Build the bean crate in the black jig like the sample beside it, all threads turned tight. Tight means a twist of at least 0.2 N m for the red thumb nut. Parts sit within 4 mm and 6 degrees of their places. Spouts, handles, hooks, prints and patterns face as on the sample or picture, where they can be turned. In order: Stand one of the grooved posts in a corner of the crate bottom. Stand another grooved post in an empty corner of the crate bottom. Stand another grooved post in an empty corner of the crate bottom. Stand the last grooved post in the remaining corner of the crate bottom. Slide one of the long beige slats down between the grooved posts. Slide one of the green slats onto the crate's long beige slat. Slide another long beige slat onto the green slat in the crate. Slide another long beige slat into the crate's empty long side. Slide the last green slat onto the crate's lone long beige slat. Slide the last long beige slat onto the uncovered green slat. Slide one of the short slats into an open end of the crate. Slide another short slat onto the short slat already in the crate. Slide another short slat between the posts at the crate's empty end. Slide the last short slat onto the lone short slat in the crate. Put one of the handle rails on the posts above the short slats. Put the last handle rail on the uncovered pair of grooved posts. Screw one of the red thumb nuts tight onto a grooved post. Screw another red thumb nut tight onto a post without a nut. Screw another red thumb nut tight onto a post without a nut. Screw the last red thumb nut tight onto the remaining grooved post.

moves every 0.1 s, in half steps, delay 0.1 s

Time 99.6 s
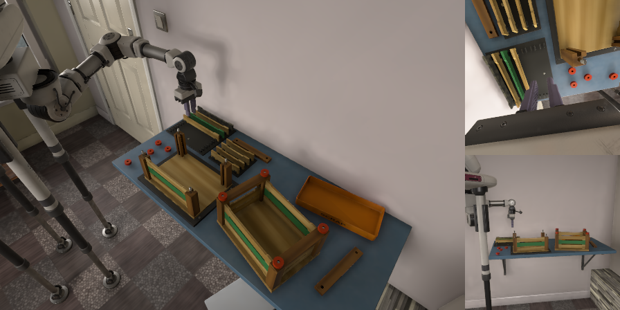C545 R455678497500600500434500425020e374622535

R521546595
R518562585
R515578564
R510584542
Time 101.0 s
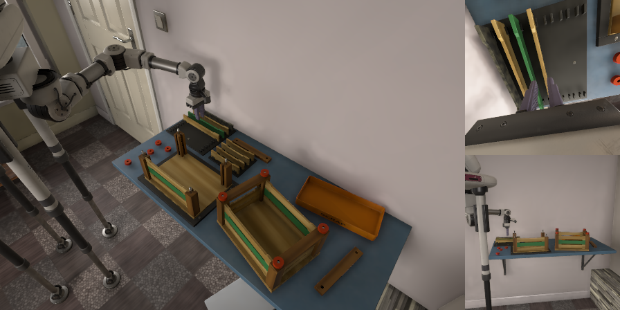C545 R459703517500600500434500425020e373637537

R497566497
R498556499
R500538500
R500518500
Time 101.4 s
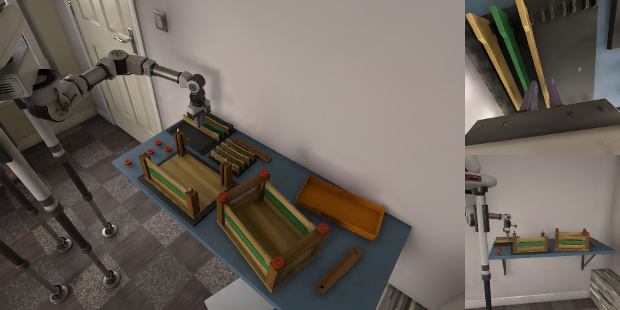C545 R459715516500600500434500425020e373642537

hold
R500500500
R500500500500500500480
hold
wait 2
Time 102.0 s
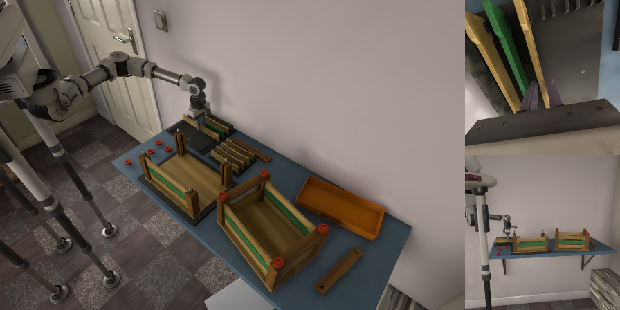C545 R459717516500600500434500425019e373643537

hold
hold
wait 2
R500484500
R501468498
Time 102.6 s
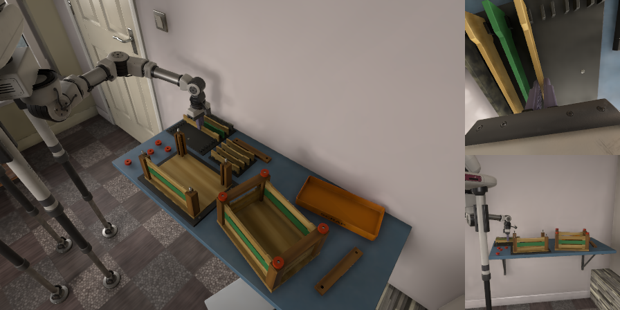C545 R459716516500600500434500425007e373642537

R502454491
R502448478
R505444453
R507440428
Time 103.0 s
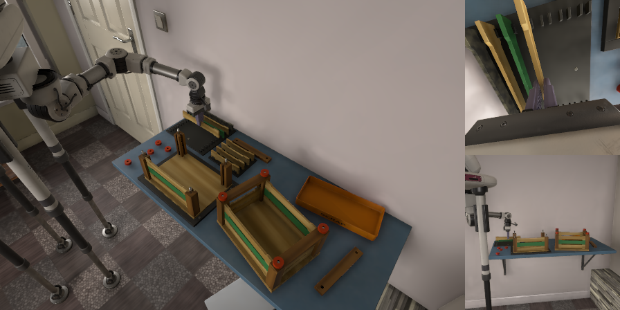C545 R460707513500600500434500425007e374637537

R510440412
R512444406
R512448404
R512448404e541480472
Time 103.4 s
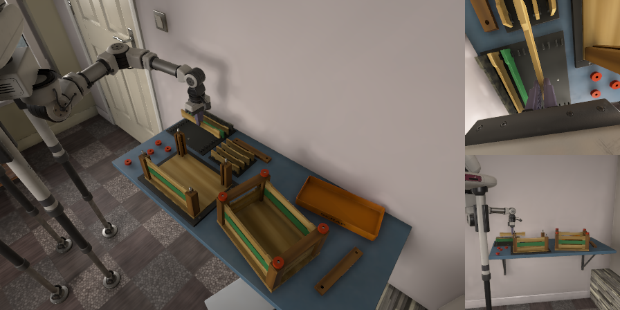C545 R462695495500600500434500425007e382630532

R512448404
R510450402
R511452401
R511452401
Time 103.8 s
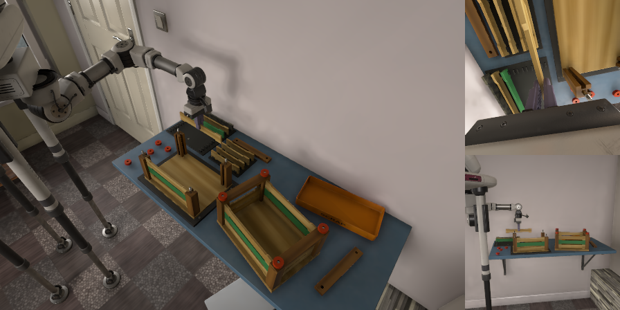C545 R464684475500600500434500425007e392625524

R513456402
R511462405
R509478422
R507496444
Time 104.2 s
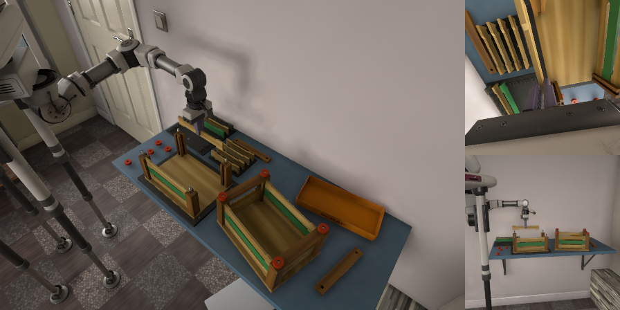C545 R467675454500600500434500425007e401620514

R504518470
R500532490
R500532500
R500524500
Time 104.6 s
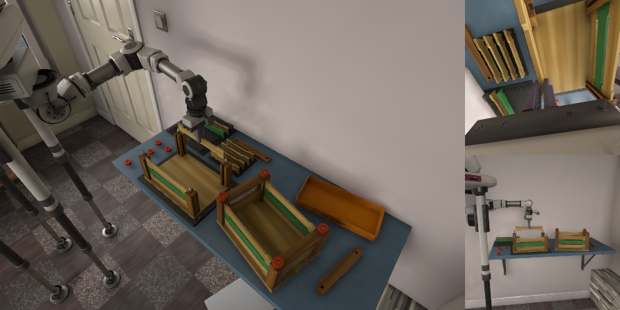C545 R467679449500600500434500425007e403623512

R500512500
hold
hold
R499500502
R500504503
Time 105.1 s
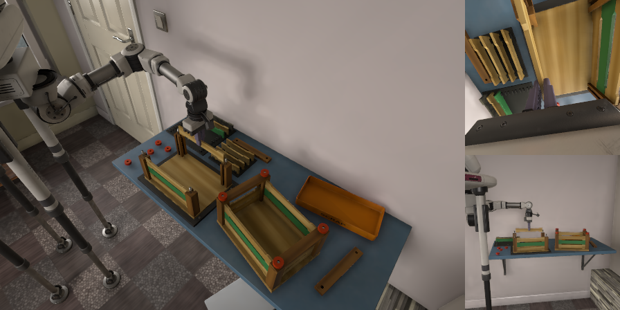C545 R468681449500600500434500425007e404623512

R499508504
R499510507
R499510504
R500510500
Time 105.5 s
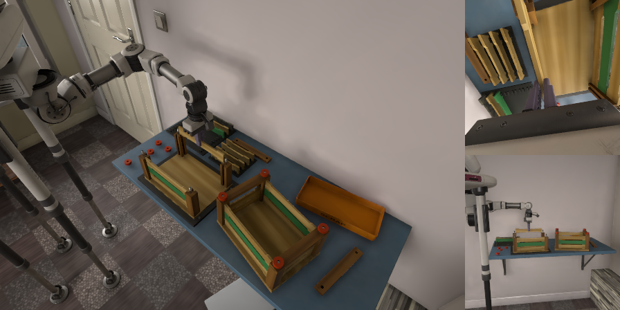C545 R467683450500600500434500425007e403624513

R500512500
R500510500
hold
hold
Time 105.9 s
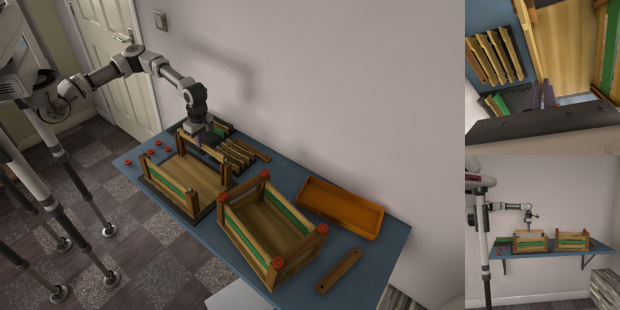C545 R467685450500600500434500425007e403625513

hold
R500512500
R500526500
R500544500
R500554500
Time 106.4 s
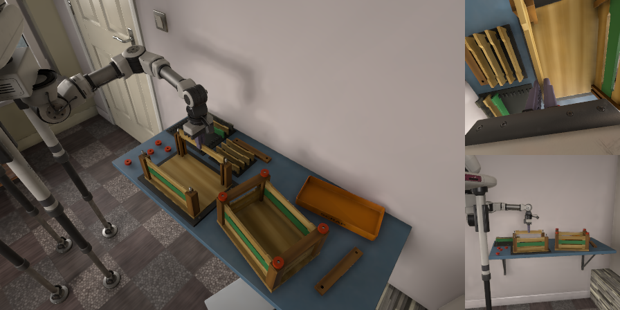C545 R467689450500600500434500425007e404627513

R500562500
R500564500
R500564500
R500562500
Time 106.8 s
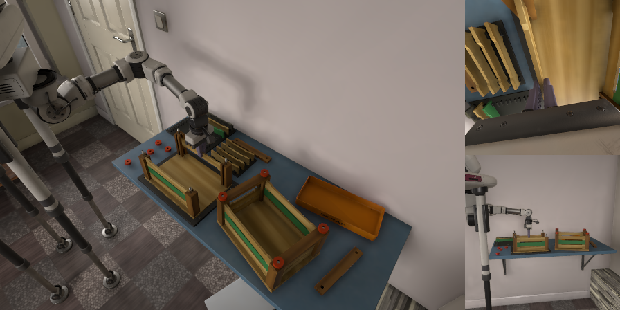C545 R467702450500600500434500425007e405634513

R500556500
R500546500
R500532500
R500518500
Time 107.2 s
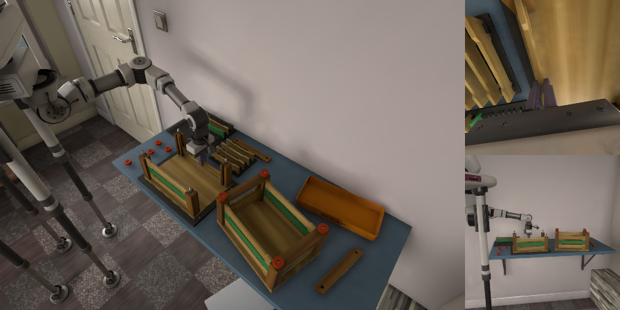C545 R467713450500600500434500425007e405639513

R500508500
hold
hold
R500500500
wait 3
R500500500500500500513
hold
hold
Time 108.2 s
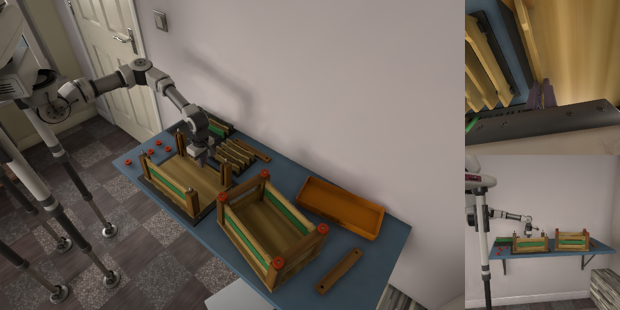C545 R467714450500600500434500425007e405639513

hold
hold
hold
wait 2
R500484500
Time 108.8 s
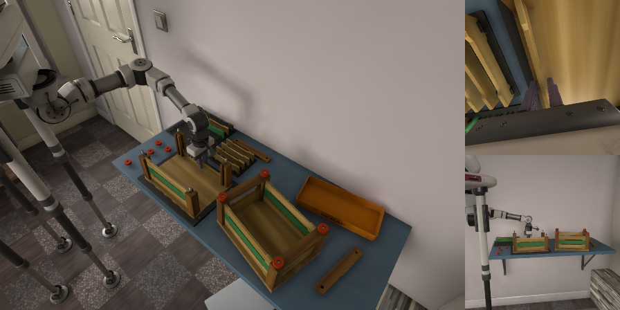C545 R467714450500600500434500425020e405639513

R502468501
R499458507
R498460519
R499466548
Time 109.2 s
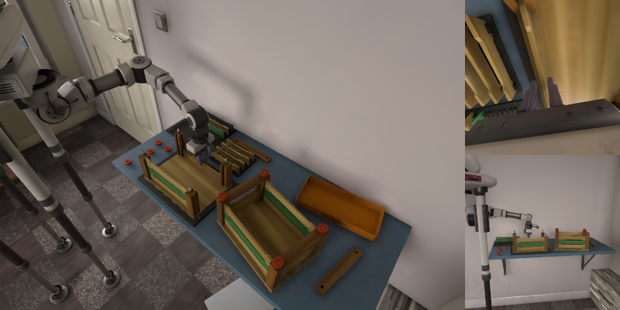C545 R467708451500600500434500425020e404635514

R499474580
R497484601
R497490608
R497494611
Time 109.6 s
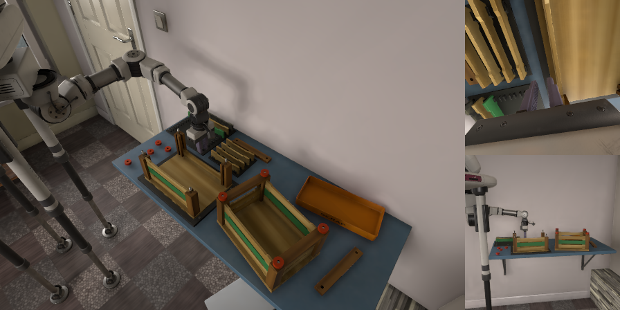C545 R467703468500600500434500425020e394633523

R497496611
R498498612500498500500
R498498612
R497500611
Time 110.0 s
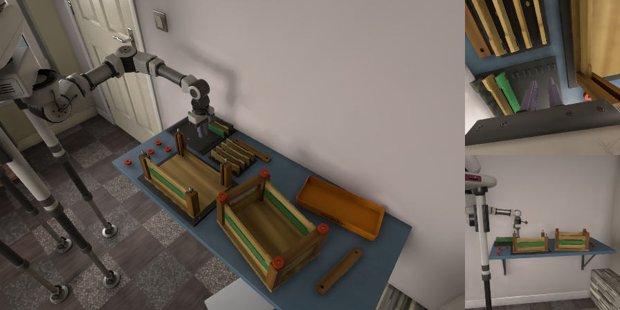C545 R466702491500600500435500424020e384633531

R497500608
R498498607
R498498600501500498500
R498500578
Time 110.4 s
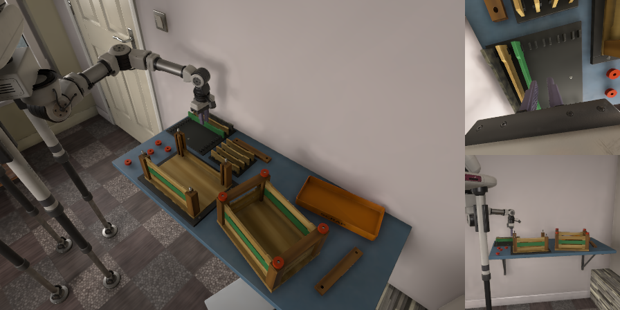C545 R465702514500600500435500424020e378634535

R498500553
R500500526
hold
hold
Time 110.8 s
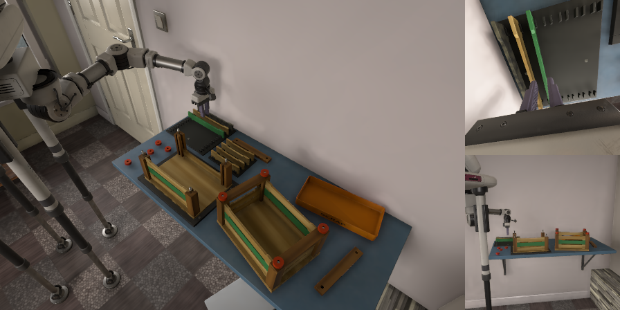C545 R465702524501600500435500424020e376634535

hold
R498514496
R499534494
R499556494499502502500
R500564497
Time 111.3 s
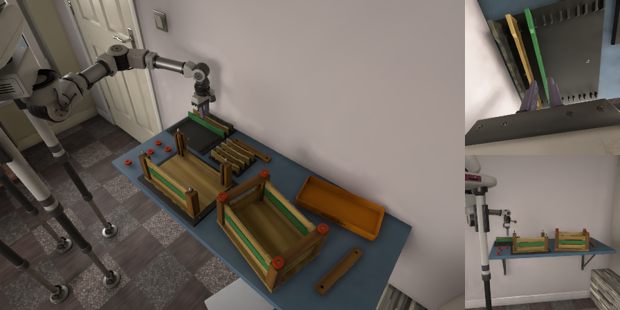C545 R465706523500600500435500424020e377637535

R498554499
R498538499
R500518500
hold
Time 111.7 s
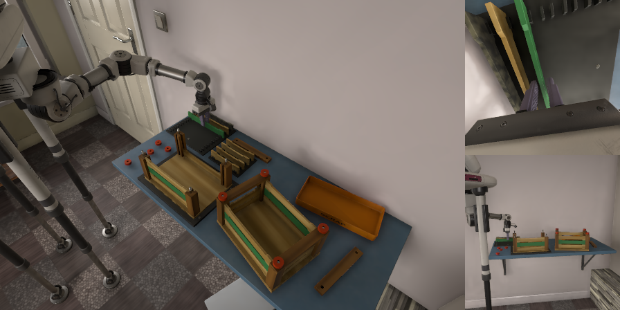C545 R465716523500600499434500425020e377641535

R500500500
R500500500500500500480
hold
hold
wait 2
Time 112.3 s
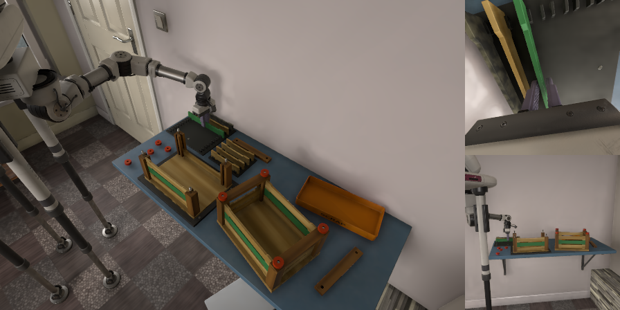C545 R465717523500600500434500425007e377641535

hold
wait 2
R500486500
R501470498
R501458493
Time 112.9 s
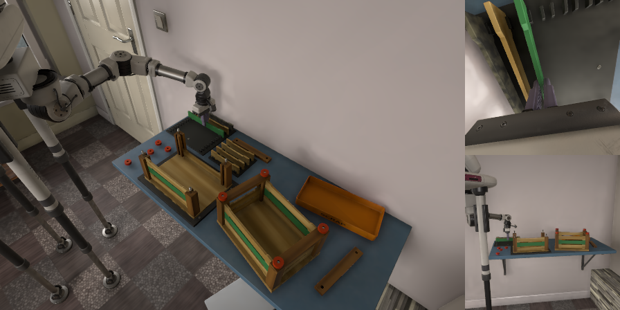C545 R465714523500600500434500425007e377640535

R501452483
R500448459
R500446433
R502446416e517474488
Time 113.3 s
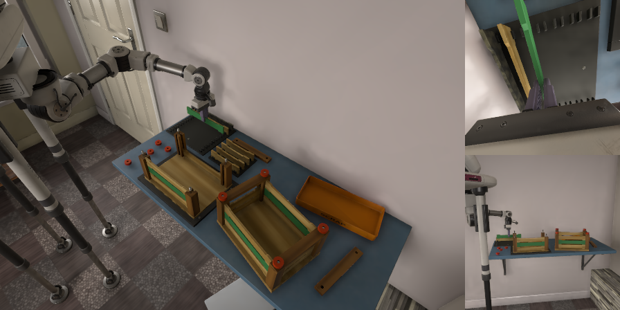C545 R465703514500600500434500425007e378634535

R502448409e523478485
R504450407
R502452406
R502454406
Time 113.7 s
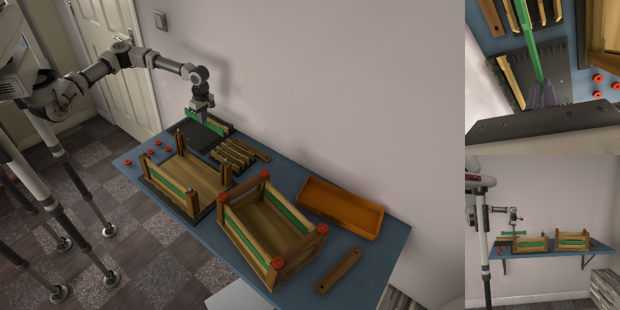C545 R466693495500600500434500425007e383629531

R503454404
R502456403
R502456403
R502456403
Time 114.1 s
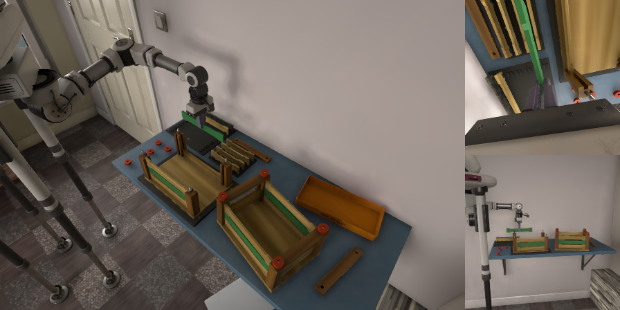C545 R466683475500600500434500425007e391623524

R503458404
R503464404
R502470409
R501488429
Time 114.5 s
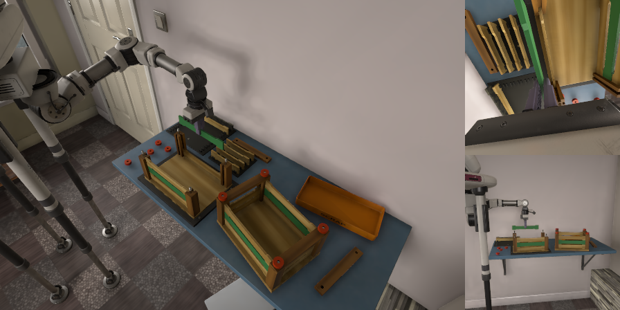C545 R467675455500600500434500425007e400618515

R500504453
R501522477
R501532493
R500530500
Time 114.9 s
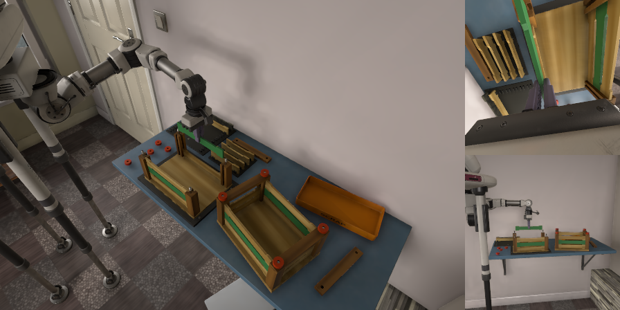C545 R467679449500600500434500425007e403620512

R502520501
R500510500
hold
hold
